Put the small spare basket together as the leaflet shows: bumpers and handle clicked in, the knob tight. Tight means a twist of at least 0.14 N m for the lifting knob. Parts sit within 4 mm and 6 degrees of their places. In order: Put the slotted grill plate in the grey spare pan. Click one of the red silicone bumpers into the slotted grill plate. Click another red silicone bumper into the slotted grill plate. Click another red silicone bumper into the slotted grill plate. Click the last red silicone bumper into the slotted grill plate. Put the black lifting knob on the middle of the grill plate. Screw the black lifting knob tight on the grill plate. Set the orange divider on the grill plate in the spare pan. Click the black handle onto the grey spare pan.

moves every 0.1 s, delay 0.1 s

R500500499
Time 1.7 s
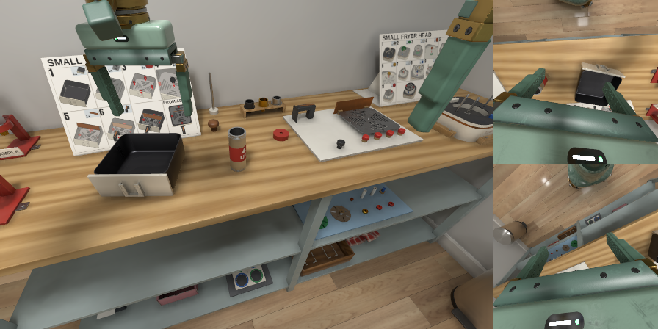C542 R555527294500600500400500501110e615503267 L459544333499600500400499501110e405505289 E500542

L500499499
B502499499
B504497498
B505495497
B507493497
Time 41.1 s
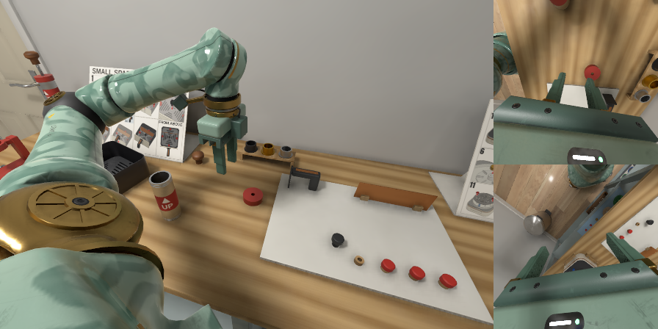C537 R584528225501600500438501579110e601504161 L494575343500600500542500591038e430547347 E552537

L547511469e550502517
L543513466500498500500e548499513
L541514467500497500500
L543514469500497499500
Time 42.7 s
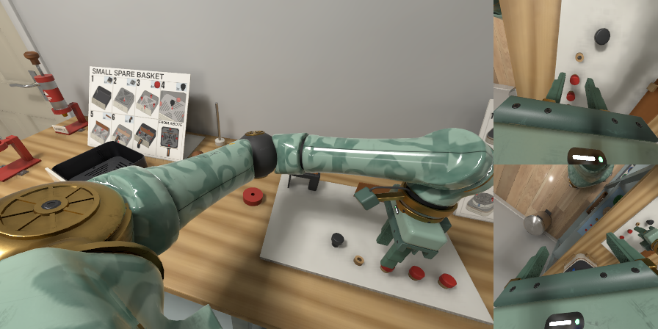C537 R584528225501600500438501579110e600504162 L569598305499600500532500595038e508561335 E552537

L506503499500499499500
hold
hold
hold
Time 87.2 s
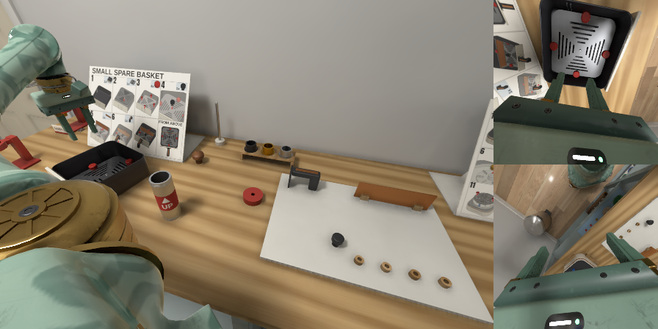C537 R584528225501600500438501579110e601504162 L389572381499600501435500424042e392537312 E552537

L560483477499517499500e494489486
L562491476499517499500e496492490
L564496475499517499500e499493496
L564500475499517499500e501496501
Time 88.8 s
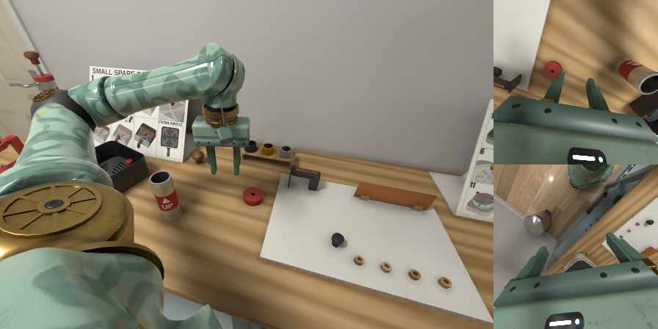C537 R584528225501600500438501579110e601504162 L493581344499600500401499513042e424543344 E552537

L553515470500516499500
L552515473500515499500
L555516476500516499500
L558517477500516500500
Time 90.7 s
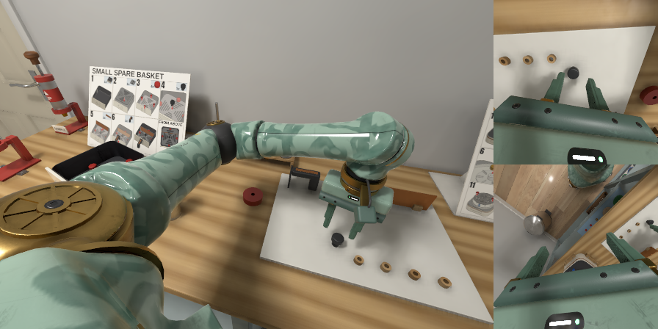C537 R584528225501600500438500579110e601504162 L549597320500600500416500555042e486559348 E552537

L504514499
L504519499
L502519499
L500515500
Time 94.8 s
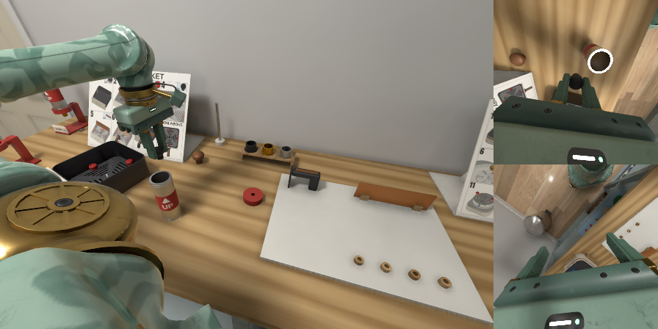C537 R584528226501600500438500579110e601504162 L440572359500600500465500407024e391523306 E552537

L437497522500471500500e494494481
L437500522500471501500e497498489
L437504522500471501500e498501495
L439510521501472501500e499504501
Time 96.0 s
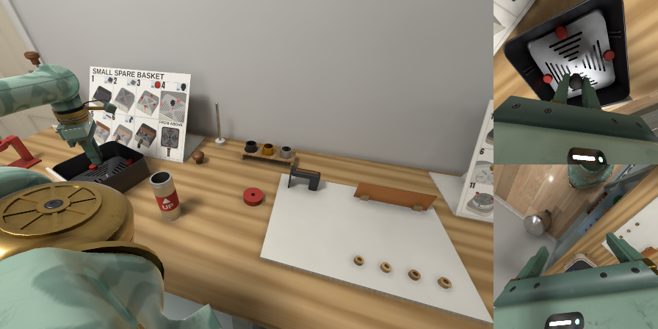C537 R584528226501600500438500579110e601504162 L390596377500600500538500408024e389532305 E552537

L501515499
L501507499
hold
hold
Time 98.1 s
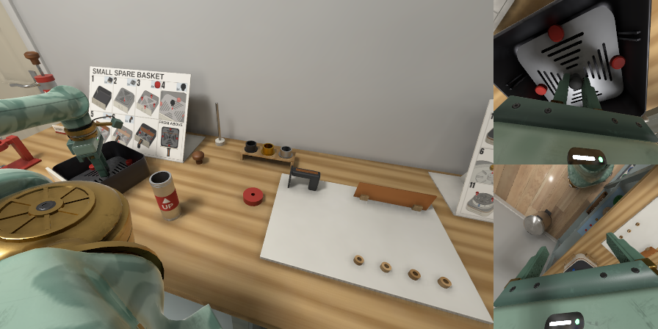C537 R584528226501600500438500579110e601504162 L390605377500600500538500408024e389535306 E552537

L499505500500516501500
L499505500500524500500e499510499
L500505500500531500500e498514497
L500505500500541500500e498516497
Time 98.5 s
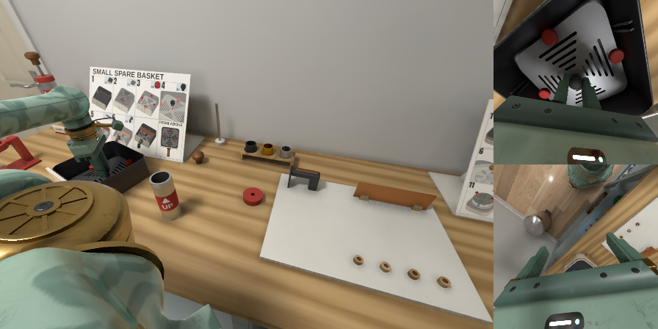C537 R584528226500600500438500579110e600504162 L390604377500600500513500401024e388538306 E552537

L500505500500551500500e499515498
L500505500500556501500e499516497
L500504499500556501500e499517498
L500504499500557500500e500518499
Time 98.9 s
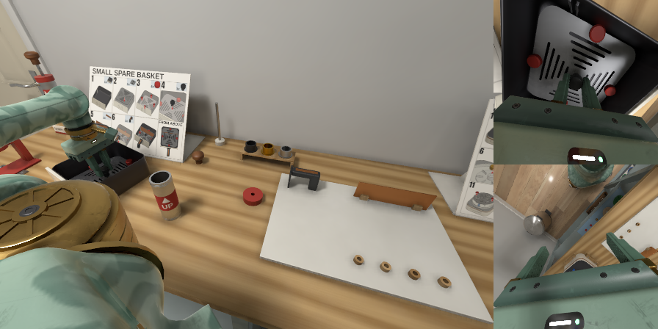C537 R584528226501600500438500579110e601504162 L390605377499600500445500417024e388545305 E552537

L499504499500558500500e500517498
L499504499500557500500e501517500
L499504499500557500500e501514500
L499504499500557500500e502517501
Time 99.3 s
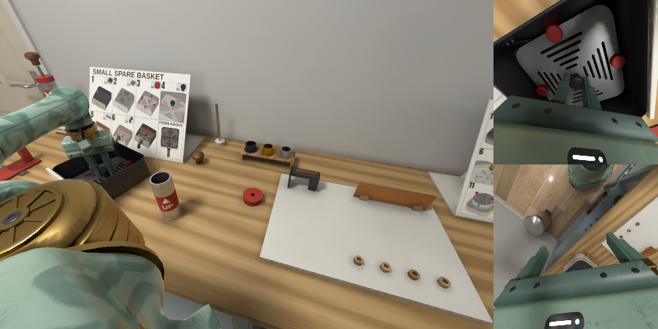C537 R584528225501600500438500579110e601504162 L390604377500600501401500484024e388550305 E552537

L499504499500557501500e502517501
L498504499500557501500e502515500
L498504499500557501500e503515501
L498504499500558501500e504518501
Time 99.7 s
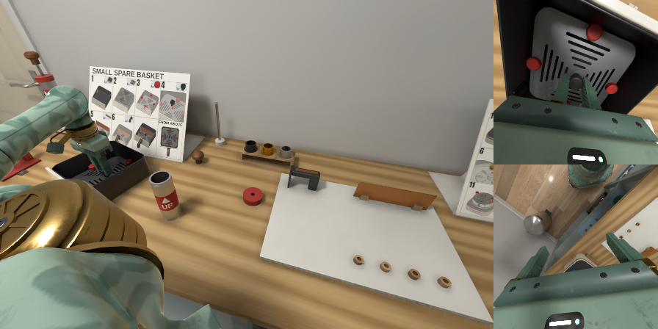C537 R584528225501600500438500579110e600504162 L390605377500600500421500562024e389556306 E552537

L498504499500557501500e504516502
L498503499501557501500e504516502
L498503499501557501500
L498503500501557501500e505516501
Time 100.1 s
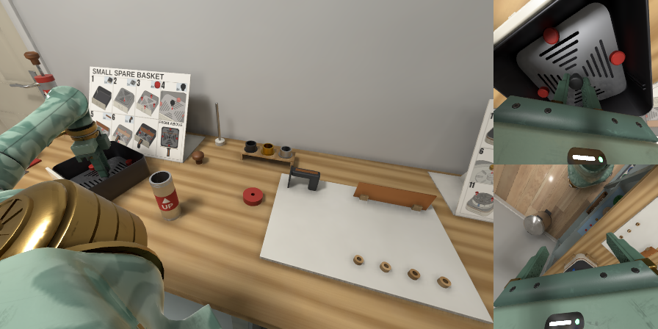C537 R584528225501600500438500579110e600504162 L390605377500600500492500600024e391562306 E552537

L497503500501557501500e507519502
L498503500501557500500
L498503500501557500500e507516502
L499503500501557500500
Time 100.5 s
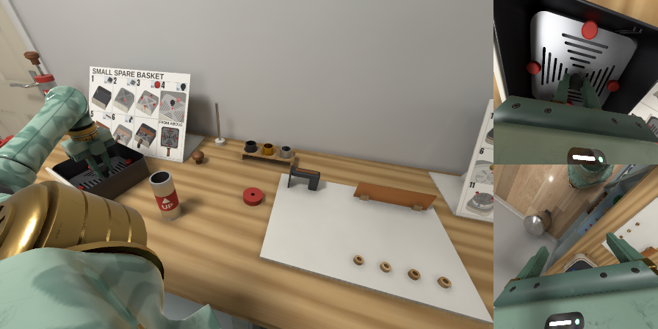C537 R584528226501600500438500579110e601504162 L390605377500600500567501574024e394568308 E552537

L499503500501555500500
L499503500501546500500e500503499
L499503500500535500500
L499500500500520500500
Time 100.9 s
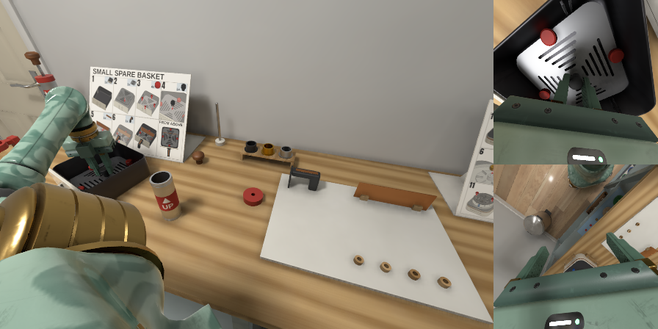C537 R584528225501600500438500579110e601504162 L390605377499600500599501511024e394569308 E552537

L500498500
L500498500500502500500
hold
hold
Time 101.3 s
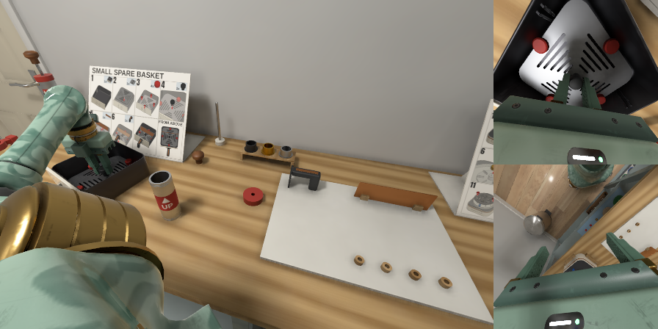C537 R584528225501600500438501579110e601504161 L390605377499600500600501499024e394569308 E552537

hold
L500499499500500500510
hold
hold
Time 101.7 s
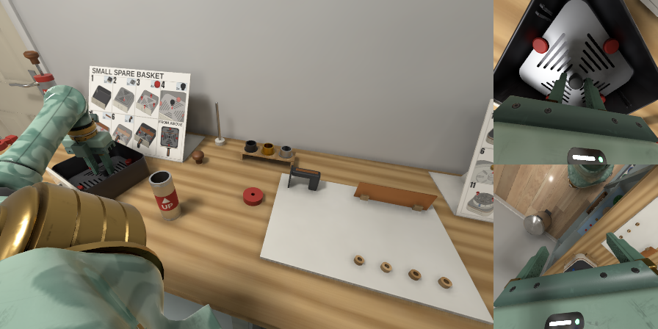C537 R584528225501600500438501579110e601504162 L390604377499600500600501499034e394569308 E552537

hold
hold
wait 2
L500499500500488499500
L500500500500474499500
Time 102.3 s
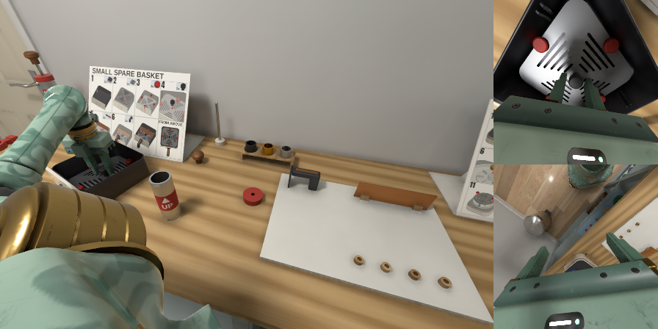C537 R584528225501600500438500579110e601504162 L390604377500600500600500505034e394569307 E552537

L500500500500461500500
L500500500500452500500e494487496
L500499500500448500500e495488497
L500499500500447500500
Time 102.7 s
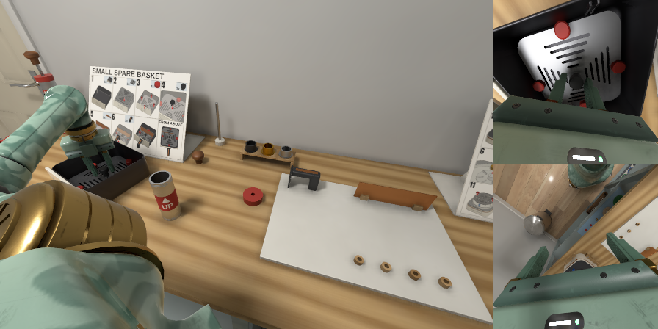C537 R584528225501600500438500579110e601504162 L390605377500600500576500565034e392563306 E552537

L500500500500447500500e496488499
L500500500500446499500
L500500500500446499500e496486499
L500499499500446500500
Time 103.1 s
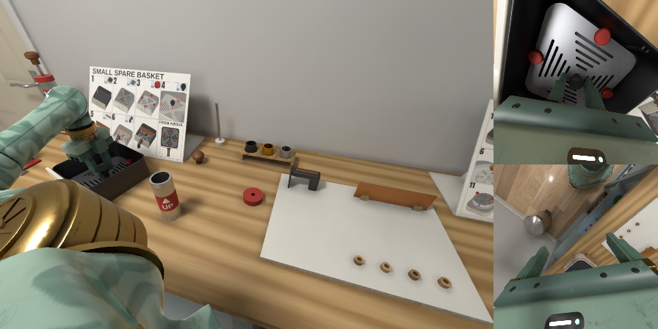C537 R584528226501600500438500579110e601504162 L390605377500600500509500600034e390558305 E552537

L500499500500446500500e497487499
L500499500500447500500
L499500500500447499500e498487499
L500500499500447499500e498488499
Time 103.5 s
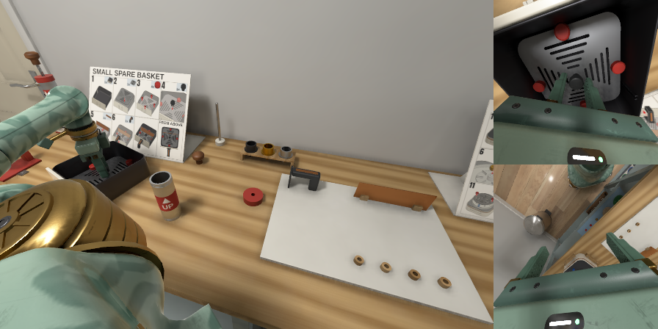C537 R584528226501600500438500579110e601504162 L390605377500600500436499577034e389552305 E552537

L500500499499446499500
L500500499499446500500e499485500
L499500500500446500500
L500499500500447500500e500488500
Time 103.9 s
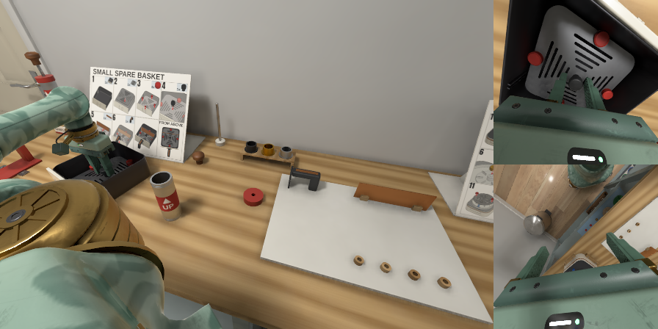C537 R584529226501600500438501579110e601505162 L390605377500600500400500509034e388546305 E552537

L500499500500447500500
L500500500500447499500
L500500500500447499500e501486501
L500500500500447500500
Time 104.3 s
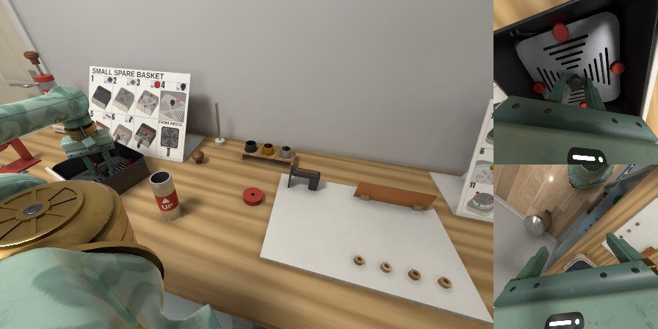C537 R584528225501600500438501579110e601504162 L390605377500600500422500437034e389539306 E552537

L500499500500447500500e502487502
L500500499500446500500
L500500499500446499500e502487502
L500500500500448500500
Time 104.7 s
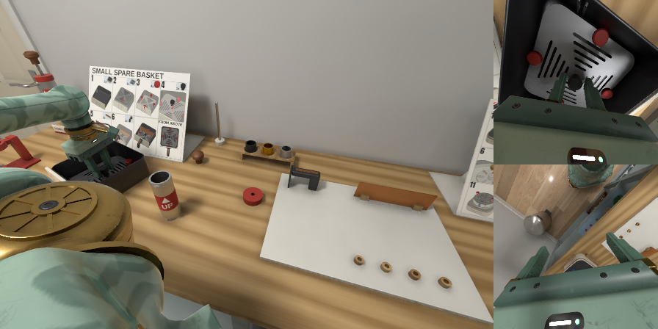C537 R584528225501600500438501579110e601504162 L390605377500600500490500401034e390533307 E552537

L500500500500457500500
L500500500500467500500
L500499500501482500500e501496501
hold
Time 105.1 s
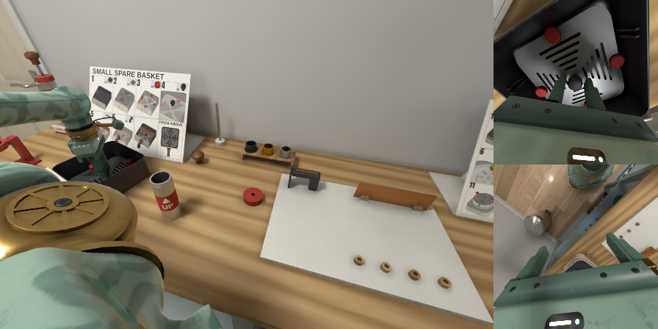C537 R584528226501600500438500579110e601504162 L390605377499600500538500407034e391529308 E552537

hold
L499499500500500500500
hold
L500500499500500500467
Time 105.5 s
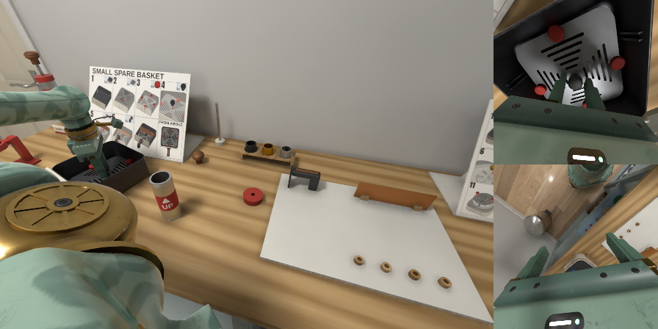C537 R584528225501600500438500579110e601504162 L390604377499600500539500408034e391529308 E552537

hold
hold
hold
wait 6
L499503500500508500500
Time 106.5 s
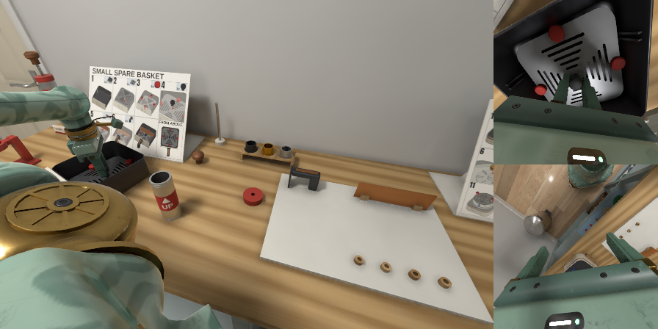C537 R584528225501600500438500579110e601504162 L390605377499600500539500408024e391529308 E552537

L499505500500517500500
L499506500500524500500e497512497
L499506500500530500500
L499506500500541500500
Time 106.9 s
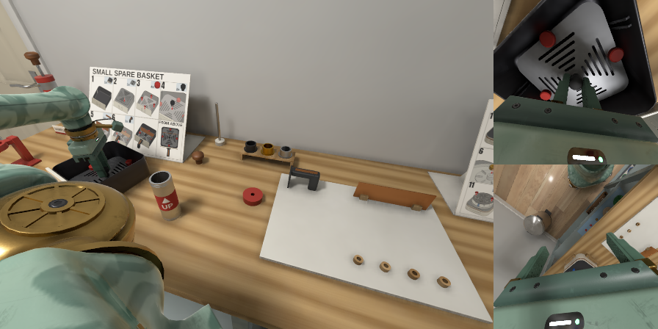C537 R584528226501600500438500579110e601504162 L390605377500600500508500400024e390532307 E552537

L499505499500551500500e497515498
L499505499500556500500e496520496
L499505499500557501500e497518498
L499505499500557501500e498517498
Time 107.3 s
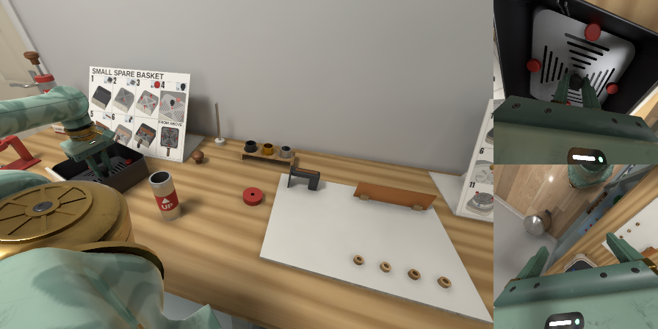C537 R584528226501600500438500579110e601504162 L390605377500600500436500423024e389538306 E552537

L499505499500557500500e499517499
L499505499500556500500e499517499
L499505499500557501500e499517498
L499505499500558501500e500518500
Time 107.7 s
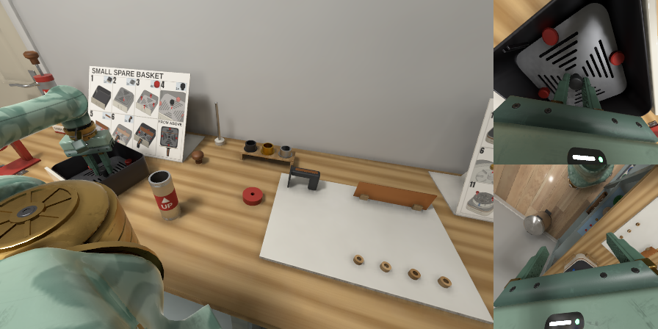C537 R584528225501600500438500579110e600504162 L390605377500600501400500495024e388545305 E552537

L499505499500557501500e500517498
L499504499500557501500e501518500
L499504499500556501500e501515499
L498504499500557501500e502516500
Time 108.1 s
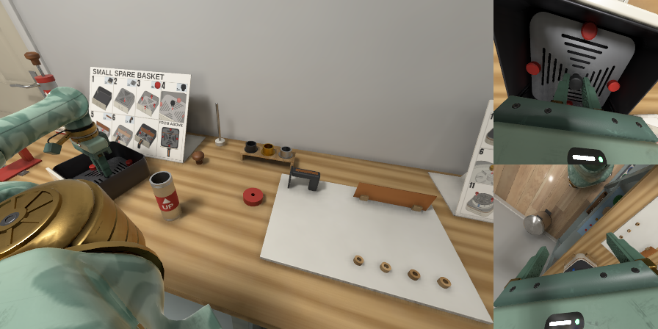C537 R584528226501600500438500579110e601504162 L390605377500600500428500570024e389551305 E552537

L498504499500557501500e502516500
L498504499500557501500e503516499
L498504499501557501500e503517500
L498504499501557501500e503517499
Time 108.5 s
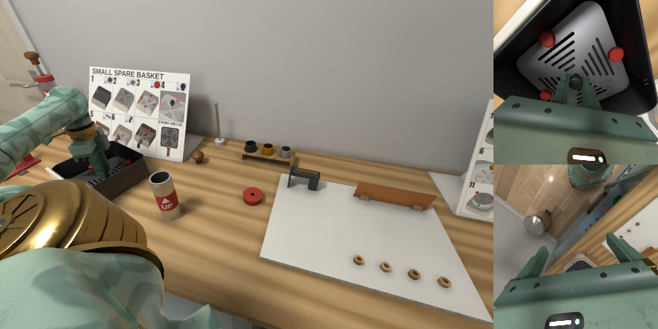C537 R584529226501600500438500579110e601504162 L390605377500600500502500600024e390557306 E552537

L499504499501556500500e504518500
L499504499501556500500e504517500
L499504500501557500500e505517501
L498504499501558500500e506518503
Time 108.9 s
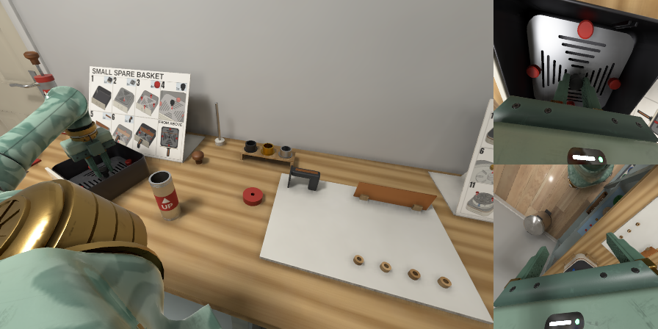C537 R584528226501600500438500579110e601504162 L390605377500600500574500567024e391563306 E552537

L498503499500556500500e506516502
L499503500500546500500
L499503500500535500500
L499501500500520500500
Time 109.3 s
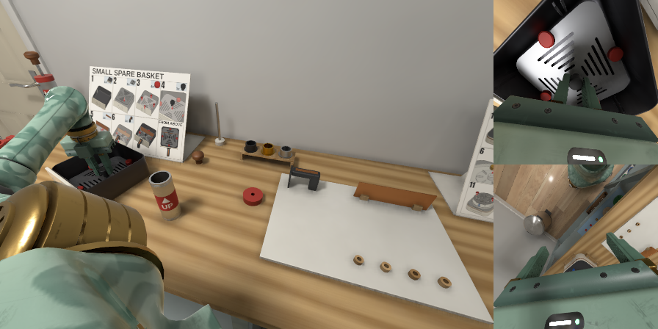C537 R584528225501600500438500579110e601504162 L390605377500600500600500506024e393567307 E552537

L499499499500508500500
hold
L499498499
hold
hold
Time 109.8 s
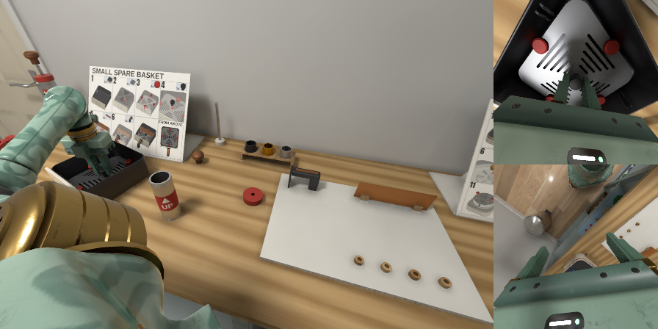C537 R584528225501600500438501579110e601504161 L390605377500600500600500499024e393567307 E552537

L500499500500500500510
hold
hold
hold
hold
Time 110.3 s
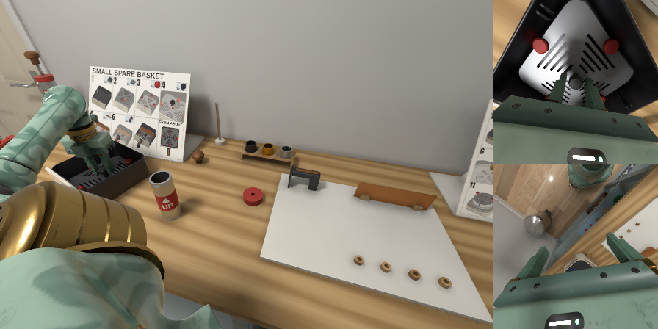C537 R584528225501600500438501579110e601504162 L390605377500600500600500499034e393567307 E552537

hold
L500500499500488500500e500501498
L500500499500474500500
L499500500500461500500
L499499500500452500500e495488498
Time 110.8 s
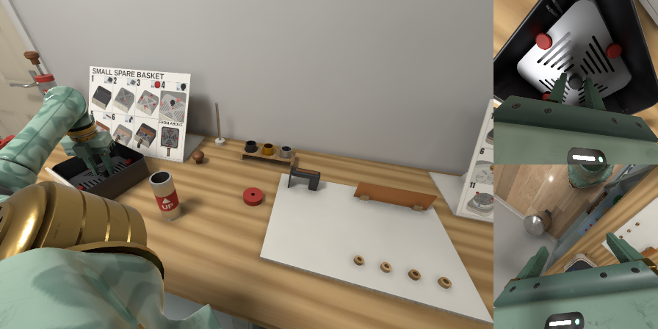C537 R584528226501600500438500579110e601504162 L390605377500600500597500523034e392565306 E552537

L500499500500447500500
L501500500500447500500e496489498
L500500500500447500500
L500500500500446499500
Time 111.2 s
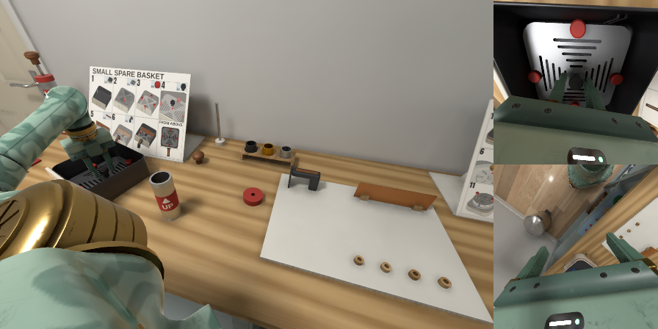C537 R584528226501600500438500579110e601504162 L390605377499600500555500584034e390560305 E552537

L500499500500446499500e496486498
L500499500500446500500
L500500500500447500500e498489500
L500500499500447499500
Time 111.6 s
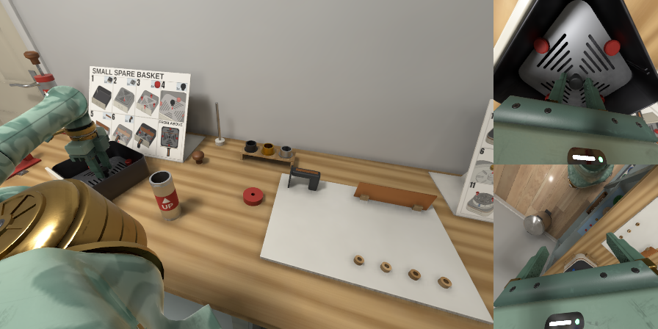C537 R584528225501600500438501579110e601504162 L390605377499600500479500598034e389554305 E552537

L500500499500446499500e498488500
L500499500500447500500
L500500500500447500500
L500500499500447499500e499487501
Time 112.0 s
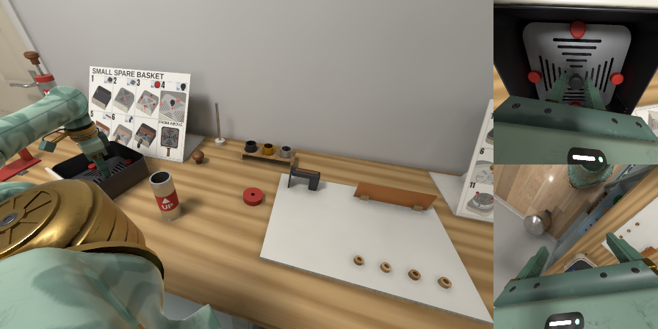C537 R584528226501600500438501579110e601504162 L390605377499600500417499555034e388547305 E552537

L500499500500447499500
L499500500500447500500e500487500
L499500500500446500500
L500500499500446499500e501487502
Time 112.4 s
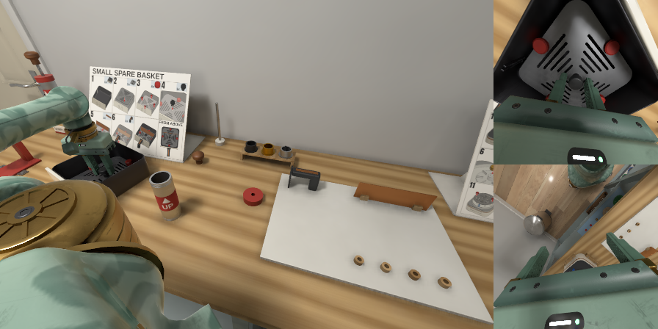C537 R584528226501600500438501579110e601504162 L390605377499600500402499481034e388542305 E552537

L500499499500446499500
L500499500500447499500e502486503
L500499500500447500500
L500500500500447500500e503486504
